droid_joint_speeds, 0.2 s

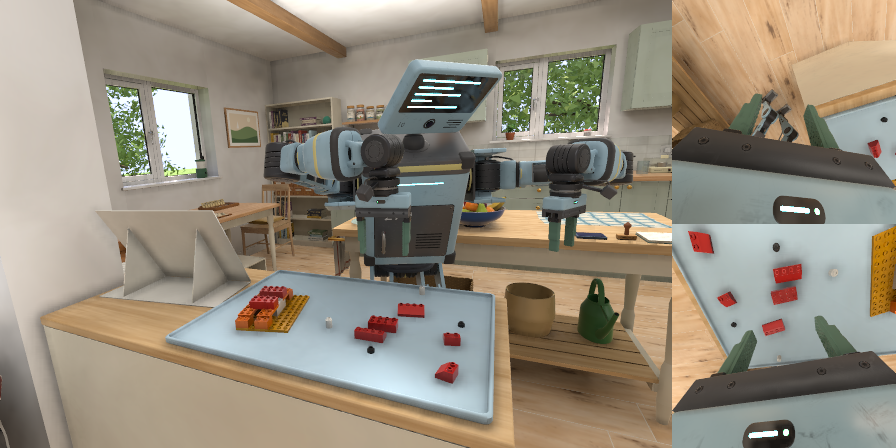R joints 134 27 -96 87 -75 93 -106, 545 -128 193, -1 -1 -100, -26 -97 1, 82. L joints 123 69 -84 124 -83 98 -89, 409 320 152, 1 1 -100, 57 -82 0, 60. Torso joints 395. Base. Camera 1280 -174 407, -98 -8 -21, -7 100 -5

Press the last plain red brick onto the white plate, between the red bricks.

[-0.03, 0.03, -0.02, -0.05, -0.03, -0.01, -0.04, 0.25, 0.00, 0.00, 0.00, -0.01, 0.00, 0.00, 0.00, 0.46, 0.000, 0.000, 0.000, 0.00]
